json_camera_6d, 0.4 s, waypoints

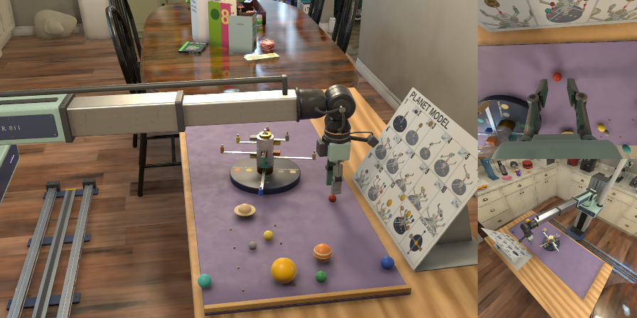R 245 65 1493, 2 88 47, 14 46 -87, 35. Camera 819, -2 -88 -47
{"arm": {"position": [0.245, 0.065, 1.493], "rotation": [0.990, -0.080, 0.114, 0.138, 0.464, -0.875], "gripper": 0.035}}

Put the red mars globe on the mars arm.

{"arm": {"position": [0.245, 0.095, 1.510], "rotation": [0.990, -0.082, 0.113, 0.138, 0.457, -0.879], "gripper": 0.027}}
